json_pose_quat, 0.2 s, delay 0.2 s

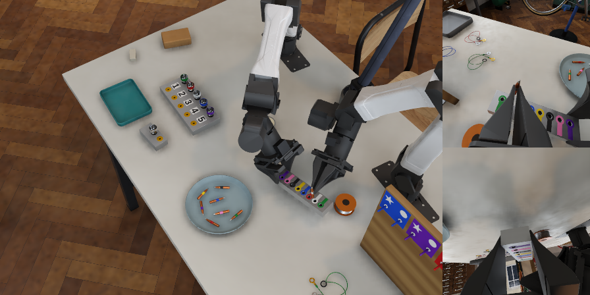R 331 128 43, -25 61 -75, -95 -31 7, 40. L 307 233 112, 71 49 -51, 47 -86 -18, 5. Camera 764 709 1162, -24 -53 -81, -89 45 -2
{"right": {"position": [0.331, 0.128, 0.043], "rotation": [0.182, -0.749, 0.560, 0.302], "gripper": 0.040}, "left": {"position": [0.307, 0.233, 0.112], "rotation": [0.196, -0.853, -0.171, -0.453], "gripper": 0.005}}

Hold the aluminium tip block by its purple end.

{"right": {"rotation": [0.182, -0.750, 0.561, 0.302], "gripper": 0.030}, "left": {"position": [0.301, 0.234, 0.096], "rotation": [0.185, -0.852, -0.177, -0.457], "gripper": 0.000}}
